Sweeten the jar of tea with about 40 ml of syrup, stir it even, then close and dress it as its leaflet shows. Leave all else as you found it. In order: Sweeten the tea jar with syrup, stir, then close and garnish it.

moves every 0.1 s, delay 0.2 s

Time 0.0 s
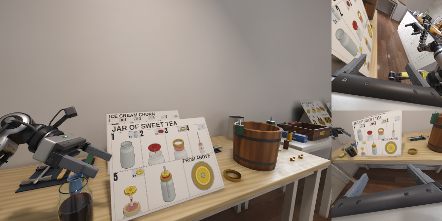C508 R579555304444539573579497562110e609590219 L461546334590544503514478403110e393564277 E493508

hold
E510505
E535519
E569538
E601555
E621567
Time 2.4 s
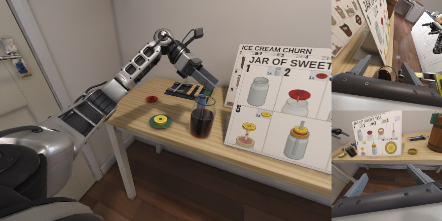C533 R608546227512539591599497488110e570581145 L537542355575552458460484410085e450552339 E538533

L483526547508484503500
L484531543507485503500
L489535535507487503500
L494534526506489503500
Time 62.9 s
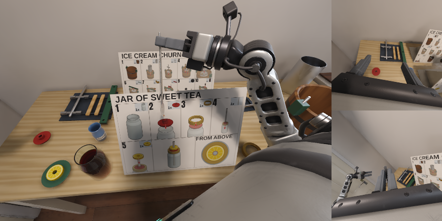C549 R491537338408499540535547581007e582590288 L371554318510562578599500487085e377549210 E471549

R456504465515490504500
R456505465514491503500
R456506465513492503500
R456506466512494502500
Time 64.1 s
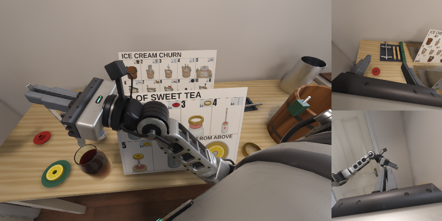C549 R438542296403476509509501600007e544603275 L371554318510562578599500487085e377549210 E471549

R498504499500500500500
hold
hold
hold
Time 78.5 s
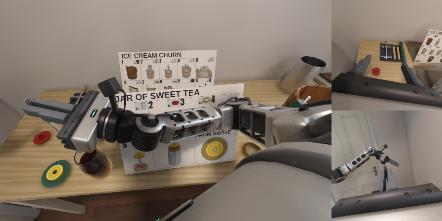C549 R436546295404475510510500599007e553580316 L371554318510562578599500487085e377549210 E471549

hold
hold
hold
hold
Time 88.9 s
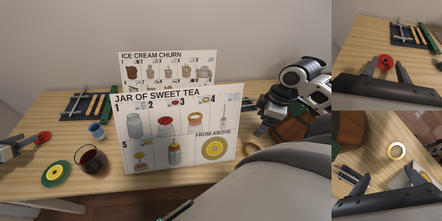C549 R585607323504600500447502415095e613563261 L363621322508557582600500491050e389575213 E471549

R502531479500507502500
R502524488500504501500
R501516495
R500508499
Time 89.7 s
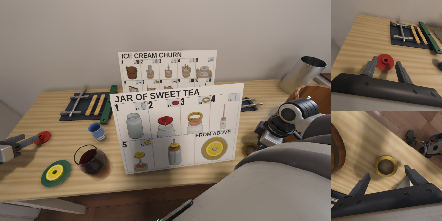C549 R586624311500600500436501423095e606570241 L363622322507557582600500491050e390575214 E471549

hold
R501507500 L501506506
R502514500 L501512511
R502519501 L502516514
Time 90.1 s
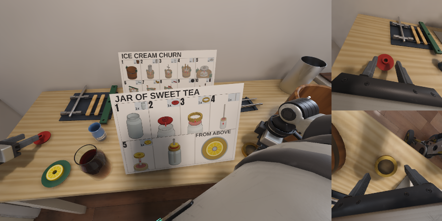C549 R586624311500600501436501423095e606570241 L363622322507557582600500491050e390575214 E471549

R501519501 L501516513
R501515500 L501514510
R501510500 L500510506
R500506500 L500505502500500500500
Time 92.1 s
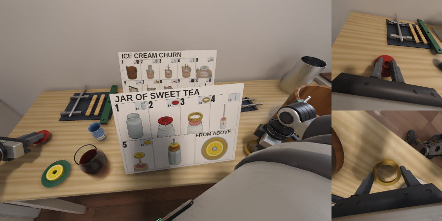C549 R587626310500600500436501423073e605570240 L368624326512558581599500486023e392576219 E471549

R501489499 L541476474500515500500
L541475473499515500500
L540475473499515500500
L541475473499516500500
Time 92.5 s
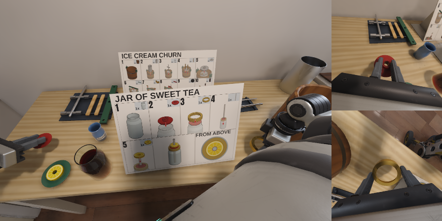C549 R588619309500600500436500423073e606568240 L381615317524559577595501469023e387572206 E471549

L541475473499516500500
L540475473499515500500
L540475473500515500500
L540475472500515499500
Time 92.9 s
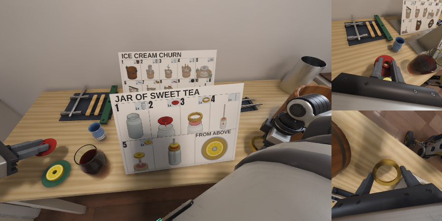C549 R588619310500600500436500423073e606568240 L401603304542561568585501447023e384565196 E471549

L540476472499515499500
L538477474499515500500
L534483480499512501500
L529490487498509501500
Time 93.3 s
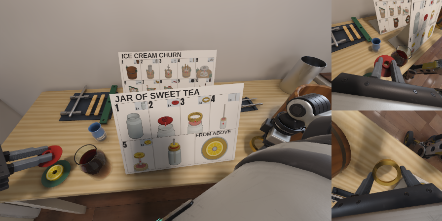C549 R588619310500600500436500423073e606568240 L418593292555561557572500430023e382557189 E471549

L520498495498506502500
L512502500498503502500
L506502502499501501500
L503501501
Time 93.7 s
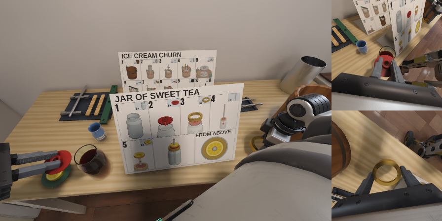C549 R588619310500600500436500423073e606568240 L428590287559564549563500423023e382556189 E471549

hold
hold
hold
L505502504498500503500
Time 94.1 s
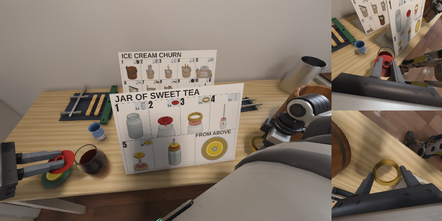C549 R588619310500600500436500423073e606568240 L429590287559565548563500422023e382557190 E471549

L510504509496500505500
L515506513495500506500
L516508513496500506500
L515508512496500505500
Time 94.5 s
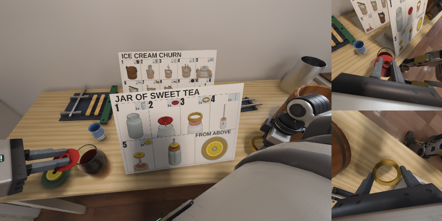C549 R588619310500600500436500423073e606568240 L432592290556569545563500422023e382559194 E471549

L513507510497500504500
L509506507
L507505505
L505503504501500498500
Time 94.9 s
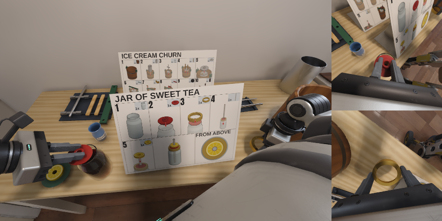C549 R588619309500600500436500423073e606568240 L438595294551575541563500422023e383565205 E471549

L504502503502500496500
L502501502505500494500
L501502500506500493500
L500503499508500491500
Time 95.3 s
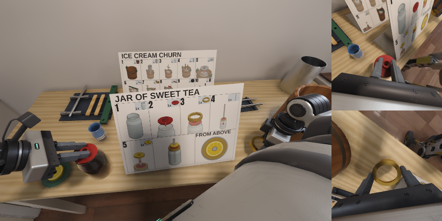C549 R588619310500600500436500423073e606568240 L440596296554572543563499422023e384567206 E471549

L499504499509500489500
L498503499506500493500
L498501499
hold
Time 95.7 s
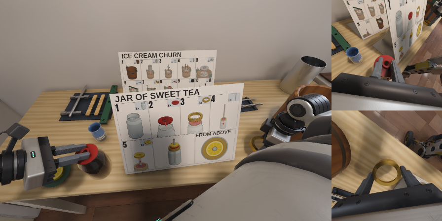C549 R588619310500600500436500423073e607568240 L440597296563559551563500422023e386568199 E471549

hold
hold
hold
hold
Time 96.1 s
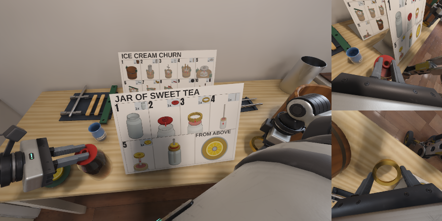C549 R588619310500600500436500423073e606568240 L440597295563559551563500422023e386568198 E471549

hold
hold
hold
L500500500500500500528
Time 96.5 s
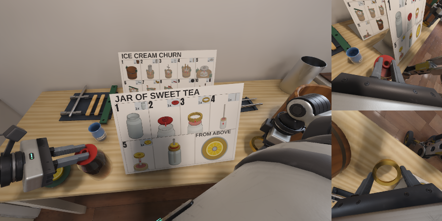C549 R588619310500600500436500423073e606568240 L440597295563559551563500422023e386568198 E471549

hold
hold
hold
hold
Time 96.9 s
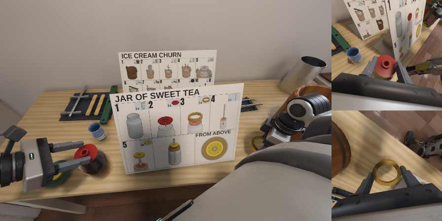C549 R588619310500600500436500423073e606568240 L440597295563559551563500422051e386568198 E471549

L496494498
L492487495
L486480492
L483476491
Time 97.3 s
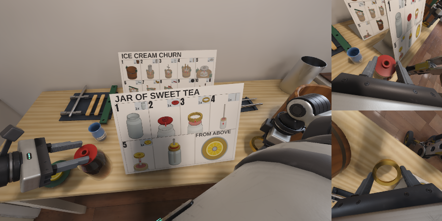C549 R588619310500600500436500423073e606568240 L438596295563559551563500422051e385568197 E471549

L483477492
L486481494
L492488497
L497495499
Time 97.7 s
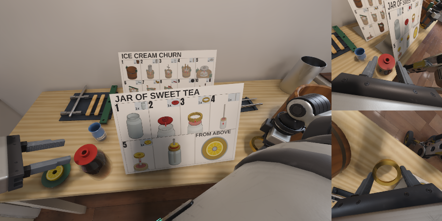C549 R588619310500600500436500423073e606568240 L432586291563559551563500422051e383561193 E471549

hold
hold
hold
B493500500
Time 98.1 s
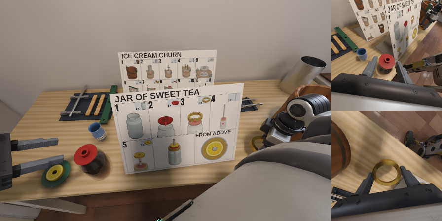C549 R588619310500600500436500423073e606568240 L430584291563559551563500422051e382558192 E471549

B478500500
B463500500
R501499498 B454500500
B455500500
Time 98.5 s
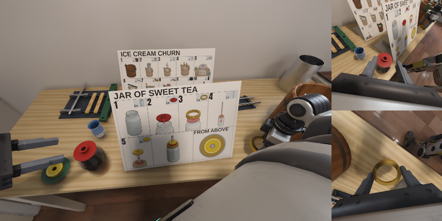C549 R588619309500600500436500423073e606568241 L431585291563559550562500422051e381558193 E471549

B464500500
B481500500
hold
hold
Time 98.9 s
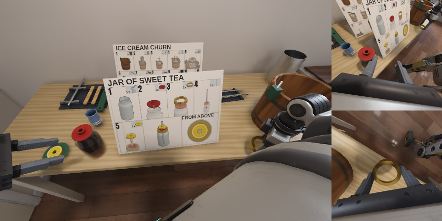C549 R588619310500600501436500423073e606568242 L430584291563559551563500422051e381559194 E471549

hold
hold
hold
hold
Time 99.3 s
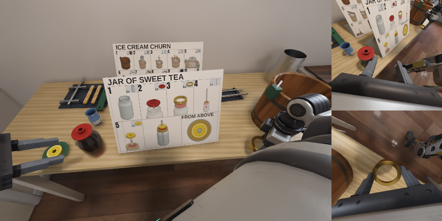C549 R588619310500600500436500423073e607568240 L430584291563559551563500422051e382559192 E471549

R487498501500495500500 L495510503503496497540
R472496502500488500500 L490521506507492493540
R459493503500483500500 L485531509511489490535
R452491504500480500500 L483536512513487489500
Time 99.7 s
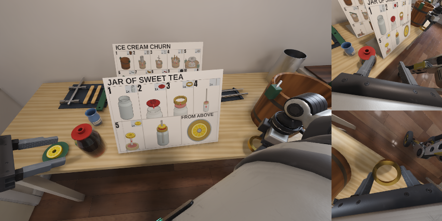C549 R584619310500600500440500420073e607568241 L429587292563555555565500424081e382559191 E471549

R448490504500478500500 L482539513513486488500
R446489504500478501500 L483538513513486489500
R446487503500478501500e504492562 L488534513511489492500
R448487503500479501500e503481572 L494528512507492494500
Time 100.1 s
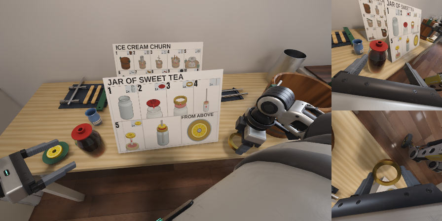C549 R564615311501600501467501406073e610568254 L422602297558533574579501438100e390569185 E471549

R457489502499482501500e499474568 L499518510504496497500
R465491501499485501500e494476557 L501510507502498499500
R469491501499487501500 L502505506
R469491502500488501500 L502504504
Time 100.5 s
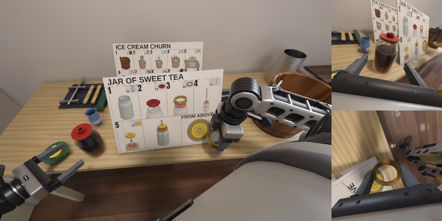C549 R544610312501600501495501400073e611562282 L420612301553521582584500446100e402584186 E471549

R466490502500487501500 L501502502
R464490501500485501500 L501501501
R460489502500483500500
R454487502500481500500e448520535
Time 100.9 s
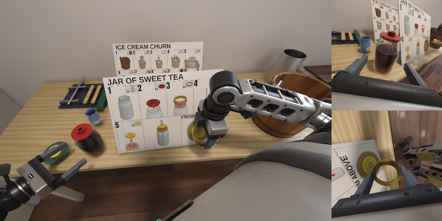C549 R530606313500600500514500401073e601565298 L420614303552521583585500447100e403585188 E471549

R449485501500479500500e446504541
R448485501500478501500e447492540
R448485502500478501500e448485537
R448486501500479501500e448479533
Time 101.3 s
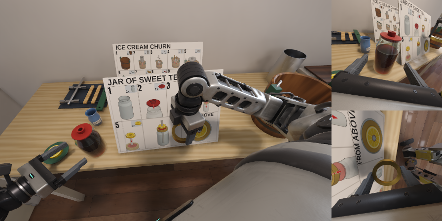C549 R510601313500600500542500409073e580574312 L421614303552521583585500447100e403585188 E471549

R447486501500479501500e449473529
R447487501500478501500e450469524
R447488501500478501500e451464520
R446489500500479501500e452462515
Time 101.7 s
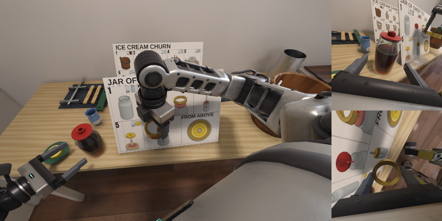C549 R488595314500600500569500427073e558565327 L421614303552521583585500447100e403585188 E471549

R446489500500479501500e453462509
R446491500500479501500e451473500
R446492501500479501500e451484493
R445494500500479501500e452488488
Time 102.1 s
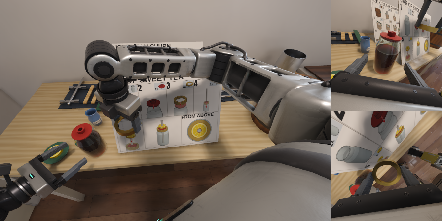C549 R466590314500600501588500452073e536549333 L421614303552521583585500447100e403585188 E471549

R445496500500479501500
R446498499500480501500
R452502499500482501500
R462507499500486501500
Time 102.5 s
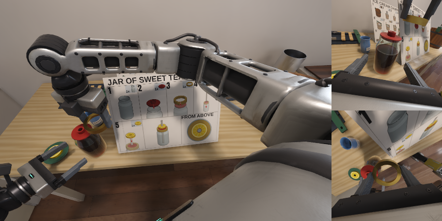C549 R443588314501600500598499482073e515543328 L420614303552521583585500447100e403585188 E471549

R474511500500491502500
R487513500500495502500
R496511500
R499506500
